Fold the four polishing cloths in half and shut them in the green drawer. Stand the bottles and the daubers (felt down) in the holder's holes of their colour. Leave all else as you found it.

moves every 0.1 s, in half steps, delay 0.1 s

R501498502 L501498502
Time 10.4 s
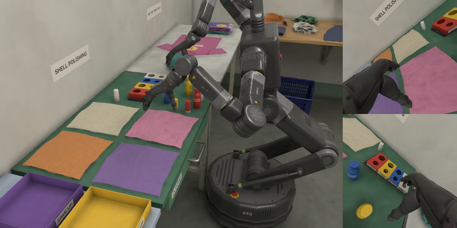C530 R507657653500600500403500525096t515488623i521606624m504606625r487607622l472604602e560568709 L487657540500600500597500475096t515512623i521394624m504394625r487393622l472396602e567652503

R503492500e495504506 L503490500
R504476502e488508521 L504476502e498492504
R506458501500500503500e487504530 L504458502500500503500e499476506
R504444502e489498528 L504444502e498460504
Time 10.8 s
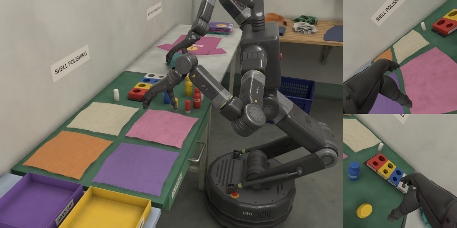C530 R507653653500600500403500525096t515488623i521606624m504606625r487607622l472604602e559569713 L487653540500600500597500475096t515512623i521394624m504394625r487393622l472396602e566650503

R503440500e491492524 L506438501e500448500
R501442502e494488519 L503440500e500446500
R501450502e497482512 L501448502e503448500
R501454502e499480508 L500452503e504448499
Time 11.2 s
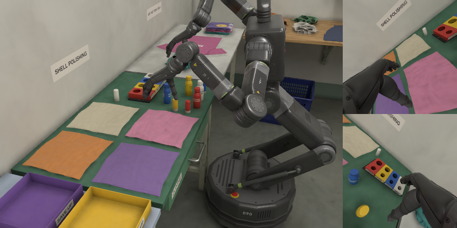C530 R508642653499600500403499525096t515488623i521606624m504606625r487607622l472604602e558566717 L487642539499600500597501475096t515512623i521394624m504394625r487393622l472396602e566639503

R501456502e498482507 L501454502e504450499
R501458502e496486508 L500456500e503454500
R500460503e494490509 L500460503e504458502
R500468503499500498500e492492509 L500468503e505462504
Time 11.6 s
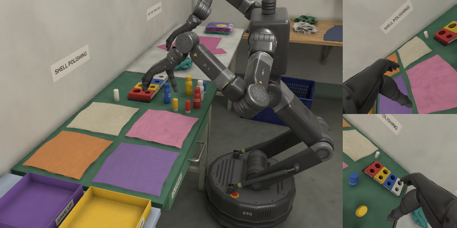C530 R507633653499600500403499525096t515488623i521606624m504606625r487607622l472604602e557563719 L487634539499600500597501475096t515512623i521394624m504394625r487393622l472396602e567630503

R500484503e489506508 L500484503499500498500e504478505
R501498502e491512504
Re494510499
hold
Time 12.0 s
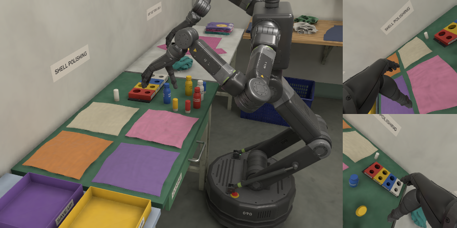C530 R507632653500600500403500525096t515488623i521606624m504606625r487607622l472604602e556565720 L487632540500600499597500475096t515512623i521394624m504394625r487393622l472396602e567627504

hold
hold
B499501500
B493505499
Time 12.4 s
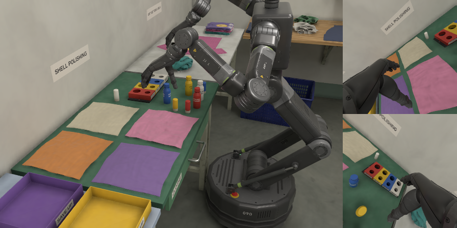C530 R507632653500600500403500525096t515488623i521606624m504606625r487607622l472604602e556564720 L487632539500600499597500475096t515512623i521394624m504394625r487393622l472396602e567627503

B485512498
B475519497
B467526496
B459532495
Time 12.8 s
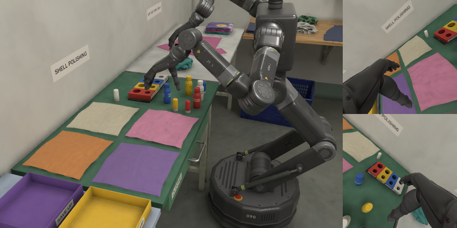C530 R514632645500600500403500526096t515488623i521606624m504606625r487607622l472604602e564564711 L493632532500600499597500474096t515512623i521394624m504394625r487393622l472396602e574627495

B454537494
B449540493
B447542493
B446543493
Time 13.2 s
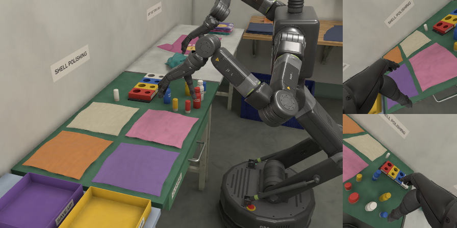C530 R531632625500600500404500528096t515488623i521606624m504606625r487607622l472604602e581564691 L507632512500600500596500472096t515512623i521394624m504394625r487393622l472396602e587627474

B448542493
B450539493
B454536494
L499496506500500500500 B459532495
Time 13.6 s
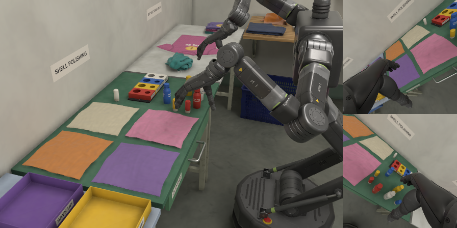C530 R547632605500600500404500530096t515488623i521606624m504606625r487607622l472604602e599564670 L522632493500600500596500470096t515512623i521394624m504394625r487393622l472396602e600627453

B466527496
B474521497
B483514498
B492506499
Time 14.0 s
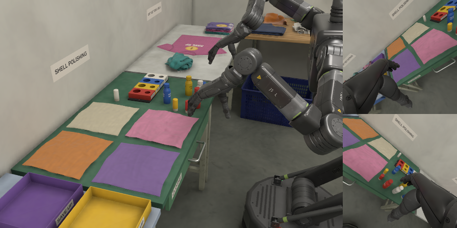C530 R556631593500600500405500530096t515488623i521606624m504606625r487607622l472604602e609564659 L529632481500600500595500470096t515512623i521394624m504394625r487393622l472396602e607627441

hold
hold
hold
hold
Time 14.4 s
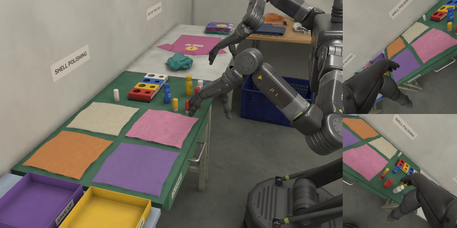C530 R556632594500600499405500531096t515488623i521606624m504606625r487607622l472604602e609564659 L529632482500600500595500469096t515512623i521394624m504394625r487393622l472396602e607627441

hold
hold
hold
hold
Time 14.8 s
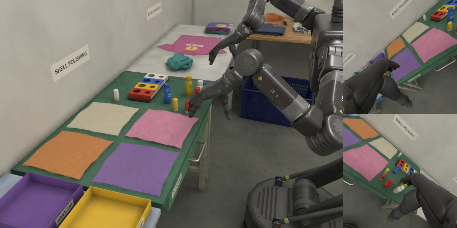C530 R556632593500600500405500530096t515488623i521606624m504606625r487607622l472604602e609564658 L529632481500600500595500470096t515512623i521394624m504394625r487393622l472396602e607627441

hold
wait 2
Lt511493502i500495498m500498500
Lt543468499i502485493m500490498r500495498l499499499
Lt559437483i504470481m500476494r498486495l496494496
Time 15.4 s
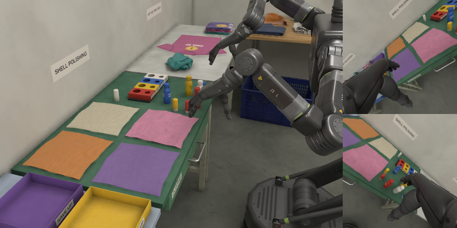C530 R556632593500600500405500530096t515488623i521606624m504606625r487607622l472604602e609564658 L529632481500600500595500470096t522508624i521392623m504393625r487393622l472396602e607627441

Lt545415463i505471479m500462483r496472485l492487490
Lt501414453i504476479m500465480r496470480l491485487
Lt483444467i502489489m500483488l492488488
Lt483476486i501496495m501492492r499493494l495493492
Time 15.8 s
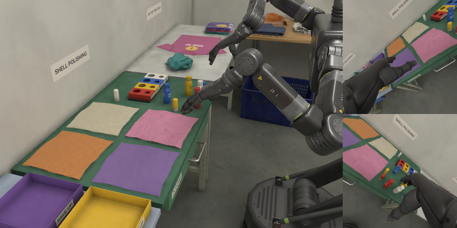C530 R556632593500600500405500530096t515488623i521606624m504606625r487607622l472604602e609564658 L529632481500600500595500470042t573412584i526359601m504351607r484362605l464384594e607627441

Lt490493497i500506505m501499498
Lt498499500i498526515m500513509r500508506l499500499
Lt502502501i497546512m500541516r502528513l502511506
Lt505505503i497547502m500551509r503548509l505532509
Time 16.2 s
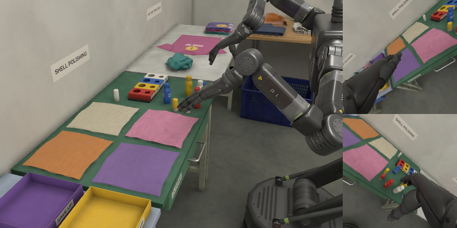C530 R556632593500600500405500530096t515488623i521606624m504606625r487607622l472604602e609564658 L529632481500600500595500470018t560399577i525375610m504357611r483364605l461382591e607627441

Lt505505503i498535492m500547496r503551498l506542502
Lt503503502m500528492r502532493l505534495
Lt501501500
Lm500505498r500504497
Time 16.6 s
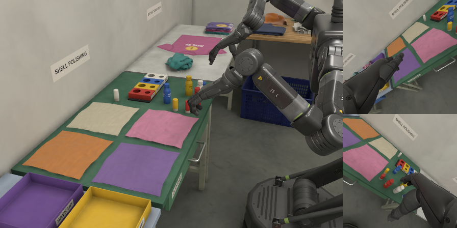C530 R556632593500600500405500530096t515488623i521606624m504606625r487607622l472604602e609564658 L529632481500600500595500470000t565404580i523419605m504413612r487419608l468427595e607627441

Ll500503497
L504506509501500504500t500500501
L506518518503502508500l500502498
L509534528505502514500
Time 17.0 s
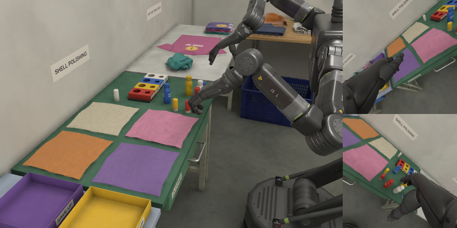C530 R556632593500600500405500530096t515488623i521606624m504606625r487607622l472604602e609564658 L529633482498600500595502469000t565404580i523419605m504416611r487421605l468431591e608630442

L512544536506502518500
L515554544508502521500t501501500
L516560548510504523500
L515564551510504523500t500500499
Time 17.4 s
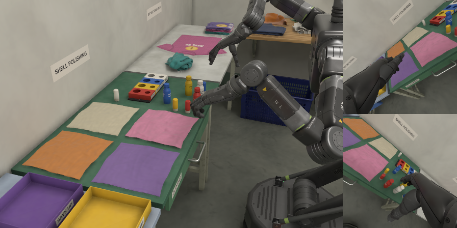C530 R556632593500600500405500530096t515488623i521606624m504606625r487607622l472604602e609564658 L531642489487599505594514468000t565404580i523419605m504416611r487421605l468432591e616645448

L515562551508504524500
L515562551508504524500
L515562551509504526500
L515564551509504526500
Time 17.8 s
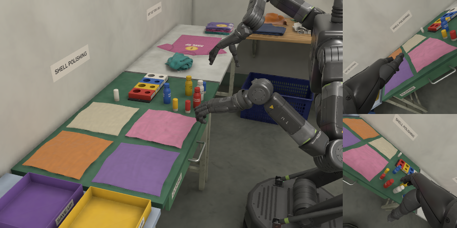C530 R556632593500600500405500530096t515488623i521606624m504606625r487607622l472604602e609564658 L533654499471595512589531467000t564404579i523419605m504416611r487421605l468432591e629659457

L514564549511502524500
L514564549510504523500
L513564550510504523500
L513564550509504526500
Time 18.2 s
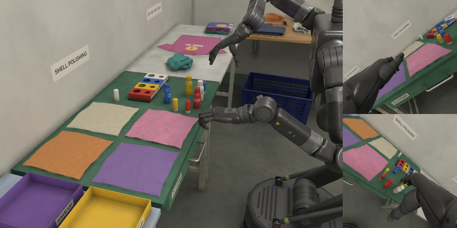C530 R556632593500600500405500530096t515488623i521606624m504606625r487607622l472604602e609564658 L535667509457588519582547468000t564404579i523419605m504416611r487421605l468432591e643669468

L513564550509502526500
L514564549509502526500
L513564550511504524500
L511566549511504524500
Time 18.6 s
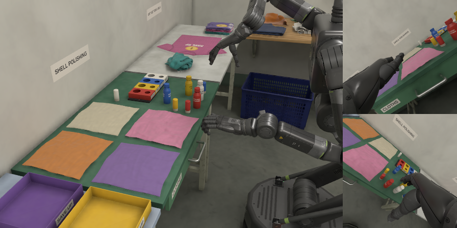C530 R556632593500600500405500530096t515488623i521606624m504606625r487607622l472604602e609564658 L537679519443578525572562470000t564404579i523419605m504416611r487421605l468432591e655671476

L509566548510504523500
L503566545510504523500
L499568543510504523500
L493570538510504523500
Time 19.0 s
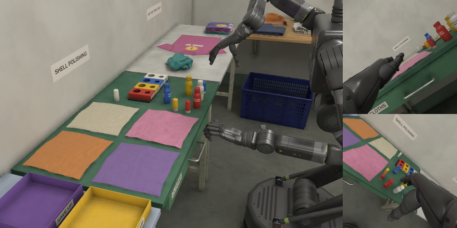C530 R556632593500600500405500530096t515488623i521606624m504606625r487607622l472604602e609564658 L538692528433567531561574472000t564404579i523419605m504416611r487421605l468432591e653669472

L488568534508504521500
L483564528509504518500
L484558525506504515500
L484544519506502511500
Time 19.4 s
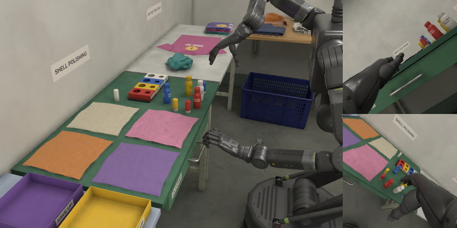C530 R556632593500600500405500530096t515488623i521606624m504606625r487607622l472604602e609564658 L535705534425555537549584476000t564404579i523419605m504416611r487421605l468432591e641670471

L489532516504502509500
L494516509
hold
hold
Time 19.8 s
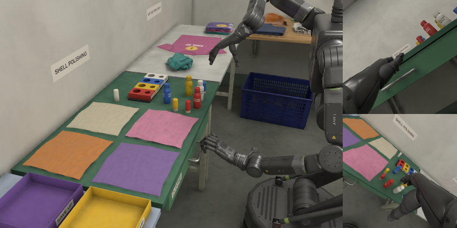C530 R556632593500600500405500530096t515488623i521606624m504606625r487607622l472604602e609564658 L533711537423550539545587478000t564404579i523419605m504416611r487421605l468432591e637672474

hold
hold
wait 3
L497498502500502500500
L492500503
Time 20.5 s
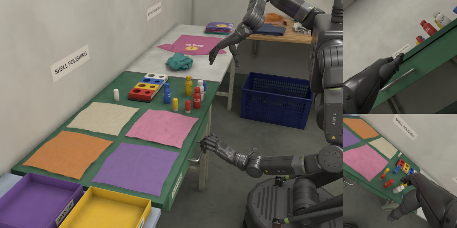C530 R556632593500600500405500530096t515488623i521606624m504606625r487607622l472604602e609564658 L533711537423550539545587477000t564404579i523419605m504416611r487421605l468432591e637672473

L486504505500504500500
L483508508500506500500
L479508508500508500500
L478508507498508501500
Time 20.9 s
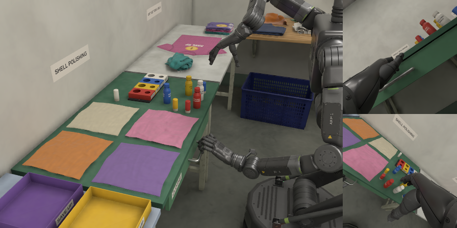C530 R556632593500600500405500531096t515488623i521606624m504606625r487607622l472604602e609564658 L530712538424550542544587476000t564404579i523419605m504416611r487421605l468432591e632672473

L482510506498506501500
L488514504500504500500
L494518502
L497522502500502500500
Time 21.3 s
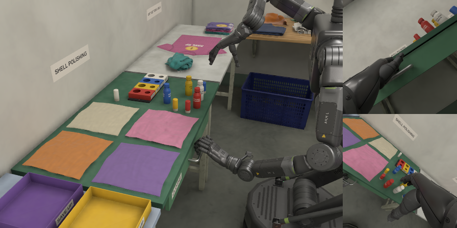C530 R556632593500600500405500530096t515488623i521606624m504606625r487607622l472604602e609564658 L527715538426550545543587475000t564404579i523419605m504416611r487421605l468432591e627671474

L501522502
L501522502
L503516500
L503510500
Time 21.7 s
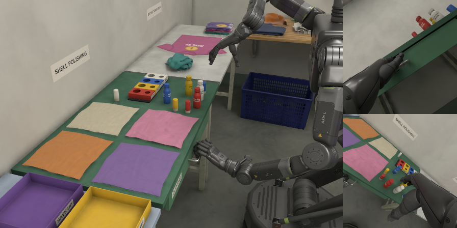C530 R556632593500600500405500530096t515488623i521606624m504606625r487607622l472604602e609564658 L527720539426550545543587474000t564404579i523419605m504416611r487421605l468431591e625672476

hold
hold
hold
L509498498
L519498496
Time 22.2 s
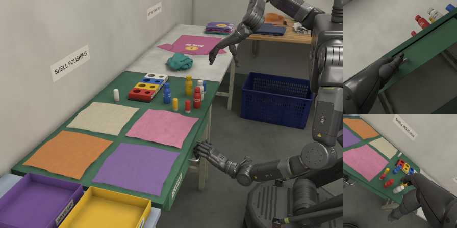C530 R556632593500600500405500530096t515488623i521606624m504606625r487607622l472604602e609564658 L527720538426550545543587474000t564404579i523419605m504416611r487421605l468431591e625672477

L531498492
L543498488l500502499
L557498483i501501499
L564496482l501504498
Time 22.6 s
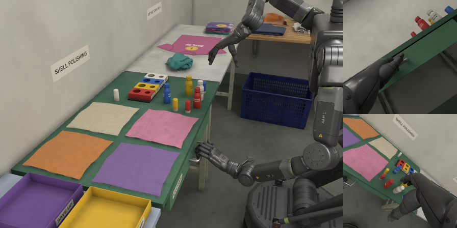C530 R555632594500600500405500531096t515488623i521606624m504606625r487607622l472604602e609564658 L531721537427551546544586473000t564404579i522419605m504416611r487421605l467429592e628671473

L564496482
L564498482l501504497
L561498482l501504497
L561498482i500502499
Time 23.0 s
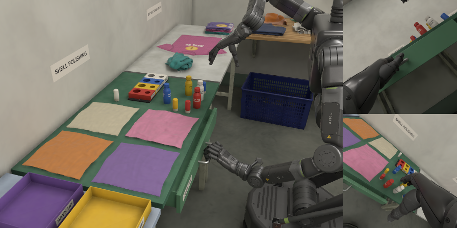C530 R556632593500600500405500530096t515488623i521606624m504606625r487607622l472604602e609564658 L540721534428551546544586473000t564404579i523419605m504416611r487421605l468430592e635669470

L563498481e542488483
L564498482e542488483
L564498482l501504498e542488486
L564498482e544488489
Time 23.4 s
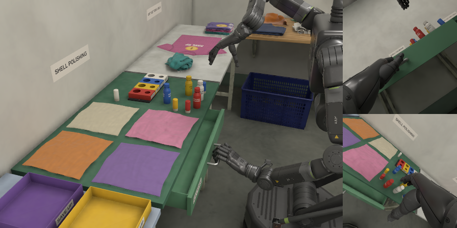C530 R556632594500600500405500531096t515488623i521606624m504606625r487607622l472604602e609564658 L549721531428551546544586473000t564404579i523420605m504416611r487421605l468431591e641667466

L564498482e544488489
L564498482l502504497e543488491
L563498481e543488491
L564498482i501501500e541486492
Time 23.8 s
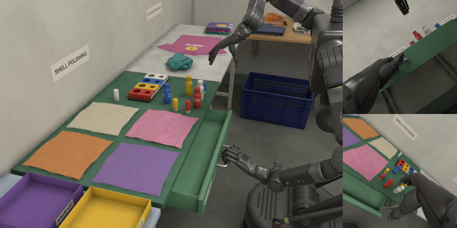C530 R556632594500600500405500530096t515488623i521606624m504606625r487607622l472604602e609564658 L558720528428551546544586473000t564404579i523420605m504416611r487421605l468431591e647664463

L564498482e540486493
L564498482501494504500e541486494
L564498482l500503498
L564498482
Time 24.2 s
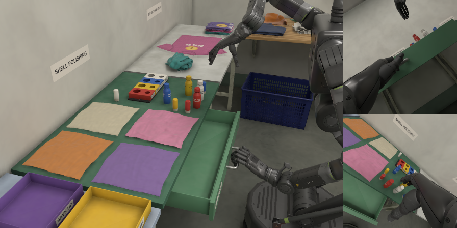C530 R556632593500600500405500530096t515488623i521606624m504606625r487607622l472604602e609564658 L568720525427551546544586473000t564404579i524420605m504416611r487421605l469432591e653661460

L560498483
L554498485i499500499
L546498488
L537498490
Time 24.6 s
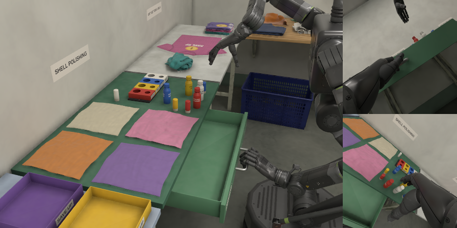C530 R556632594500600500405500531096t515488623i521606624m504606625r487607622l472604602e609564658 L576721523427551546544586473000t564404579i523420605m504416611r487421605l468432591e657659459

hold
L519498496l501503499
hold
Li500500501
hold
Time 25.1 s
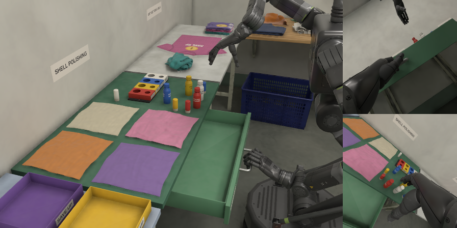C530 R556632593500600500405500530096t515488623i521606624m504606625r487607622l472604602e609564658 L578721522427551545544586473000t564404579i523419605m504416611r487421605l468431591e657658458

L518498497
L519498496
L524498495i500501499
L524498495l501504498
L524498495
hold
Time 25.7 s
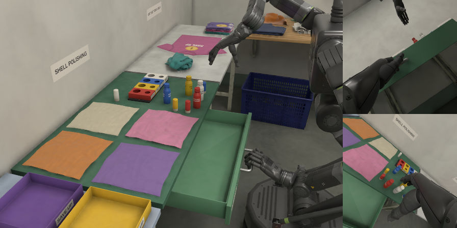C530 R556632593500600500405500530096t515488623i521606624m504606625r487607622l472604602e609564658 L579721522427551546544586473000t564404579i523420605m504416611r487421605l468431591e658657458

hold
Li501500500
Ll501504497
hold
L522498496
L528498494l501503498
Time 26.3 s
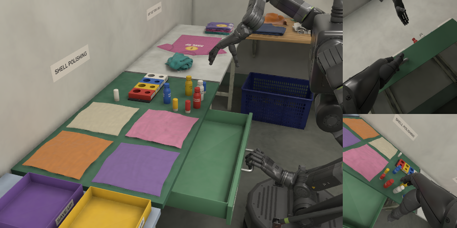C530 R556632593500600500405500530096t515488623i521606624m504606625r487607622l472604602e609564658 L579721521427551546544586473000t564404579i524420605m504416611r487421605l468432591e658657458

L532498493i500500499
L531498492
Li499500499
hold
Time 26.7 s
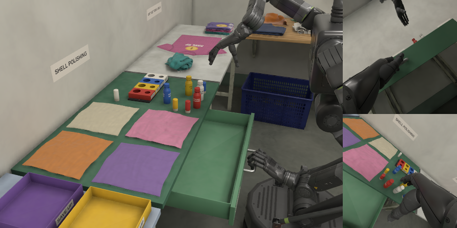C530 R556632593500600500405500530096t515488623i521606624m504606625r487607622l472604602e609564658 L582721520427551546544586473000t564404579i524419604m504416611r487421605l469432591e660656458

Li499501500
L516498498
hold
L519498496l500503498
L525498494i501500500
L530498493
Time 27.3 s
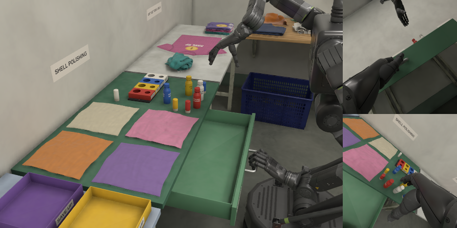C530 R556632594500600500405500531096t515488623i521606624m504606625r487607622l472604602e609564658 L583721520427551546544586473000t564404579i523420605m504416611r487421605l468431591e660656457

L531498492
L530498493
hold
hold
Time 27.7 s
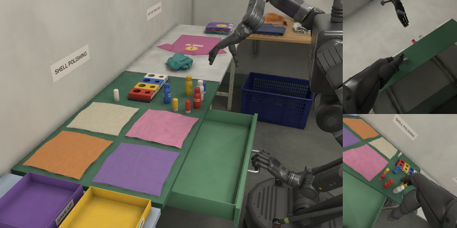C530 R556632593500600500405500531096t515488623i521606624m504606625r487607622l472604602e609564658 L586721519427551546544586473000t564404579i523420605m504416611r487421605l468431591e661655457

hold
L521498494l501503499
L527498492
L531498492
L531498492
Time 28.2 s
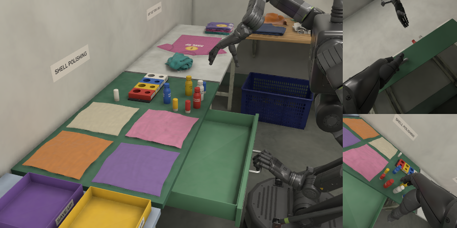C530 R556632594500600500405500530096t515488623i521606624m504606625r487607622l472604602e609564658 L587721519427551546544586473000t564404579i523419605m504416611r487421605l468431591e662655457

L528498494i500501500l501503498
hold
hold
hold
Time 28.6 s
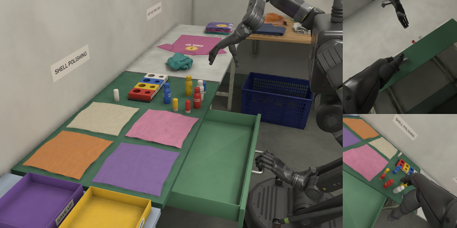C530 R556632593500600500405500530096t515488623i521606624m504606625r487607622l472604602e609564658 L589721518427551546544586473000t564404579i523420605m504416611r487421605l468431591e663654457

L506490501
L495478504i499500500
L495454504l501503498
L500430503
L506412501l501501498
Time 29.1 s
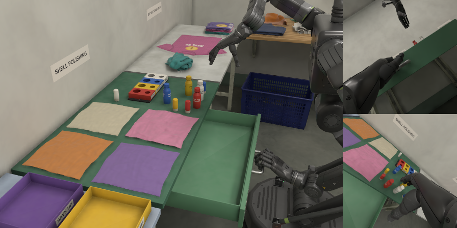C530 R556632593500600500405500530096t515488623i521606624m504606625r487607622l472604602e609564658 L588715519427551545543586474000t564404579i522420605m504416611r487421605l469434590e665651454

L503408500i501500500l500498501e521442464
L498406501l499497502e518442467
L498406501498496501500e518442471
L500406503
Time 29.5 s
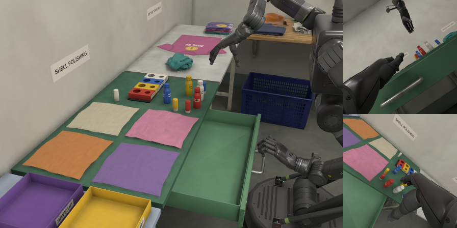C530 R557632593500600500405500530096t515488623i521606624m504606625r487607622l472604602e609564658 L589698518426550544543586474000t564404579i523420605m504416611r487421605l469432591e669639448

L495408504
L479424508499498498500
L455442513498498494500
L433462520496498491500
